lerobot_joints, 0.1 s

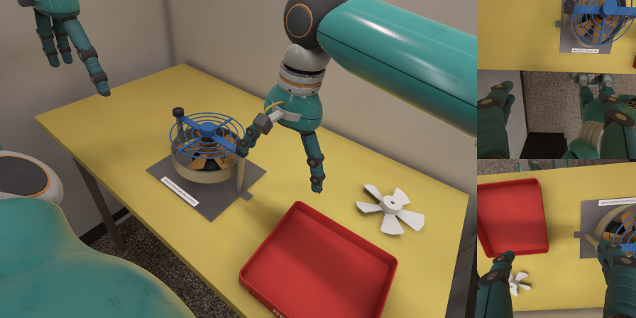R joints 140 36 -74 90 113 -97 -3, 436 59 175, 0 0 -100, 0 100 0, 126, tips 0 -75 146, 12 74 147, -12 74 147. L joints 83 139 -20 117 -40 107 -63, 276 381 281, 0 0 -100, 0 -100 0, 126, tips 0 75 145, 12 -74 147, -12 -74 147. Torso joints 349. Base. Camera 122 -88 488, 58 45 -68, 65 -75 7
{"right_j1.pos": 139.7, "right_j2.pos": 36.2, "right_j3.pos": -74.0, "right_j4.pos": 90.1, "right_j5.pos": 112.5, "right_j6.pos": -96.7, "right_j7.pos": -3.2, "right_grip.pos": 100, "right_thumb_x.pos": 0.0, "right_thumb_y.pos": -74.9, "right_thumb_z.pos": 145.6, "right_index_x.pos": 11.5, "right_index_y.pos": 73.6, "right_index_z.pos": 146.7, "right_middle_x.pos": -11.5, "right_middle_y.pos": 73.6, "right_middle_z.pos": 146.7, "left_j1.pos": 82.7, "left_j2.pos": 138.8, "left_j3.pos": -19.8, "left_j4.pos": 116.5, "left_j5.pos": -39.5, "left_j6.pos": 107.0, "left_j7.pos": -62.7, "left_grip.pos": 100, "left_thumb_x.pos": 0.0, "left_thumb_y.pos": 75.1, "left_thumb_z.pos": 145.4, "left_index_x.pos": 11.5, "left_index_y.pos": -74.1, "left_index_z.pos": 146.5, "left_middle_x.pos": -11.5, "left_middle_y.pos": -74.1, "left_middle_z.pos": 146.5, "t1.pos": 349.3, "forward.pos": 0.0, "left.pos": 0.0, "turn_left.pos": 0.0}

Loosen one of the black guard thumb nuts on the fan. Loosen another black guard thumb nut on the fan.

{"right_j1.pos": 139.7, "right_j2.pos": 36.5, "right_j3.pos": -73.9, "right_j4.pos": 90.5, "right_j5.pos": 112.6, "right_j6.pos": -96.6, "right_j7.pos": -3.0, "right_grip.pos": 100, "right_thumb_x.pos": 0.0, "right_thumb_y.pos": -74.9, "right_thumb_z.pos": 145.6, "right_index_x.pos": 11.5, "right_index_y.pos": 73.6, "right_index_z.pos": 146.8, "right_middle_x.pos": -11.5, "right_middle_y.pos": 73.6, "right_middle_z.pos": 146.8, "left_j1.pos": 82.7, "left_j2.pos": 138.9, "left_j3.pos": -19.6, "left_j4.pos": 116.7, "left_j5.pos": -39.3, "left_j6.pos": 107.0, "left_j7.pos": -62.5, "left_grip.pos": 100, "left_thumb_x.pos": 0.0, "left_thumb_y.pos": 75.1, "left_thumb_z.pos": 145.4, "left_index_x.pos": 11.5, "left_index_y.pos": -74.1, "left_index_z.pos": 146.5, "left_middle_x.pos": -11.5, "left_middle_y.pos": -74.1, "left_middle_z.pos": 146.5, "t1.pos": 349.3, "forward.pos": 9.6, "left.pos": 11.2, "turn_left.pos": 0.2}
